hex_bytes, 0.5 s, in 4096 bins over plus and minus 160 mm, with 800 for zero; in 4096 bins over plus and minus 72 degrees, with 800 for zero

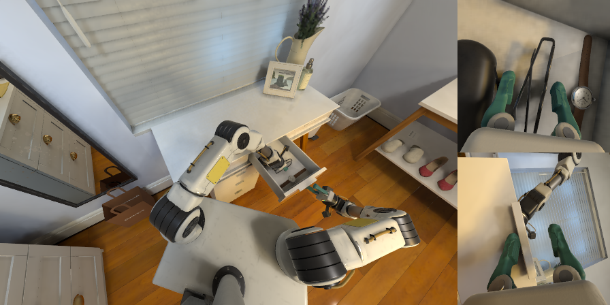R 390 690 263, -83 -36 42, 21 -91 -36, 42. L 298 761 423, 51 81 28, 52 -3 -85, 52. Camera 788, 0 83 55, 100 0 0

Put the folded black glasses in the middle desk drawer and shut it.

80080080080080080071C8E980C6BB80080080045E
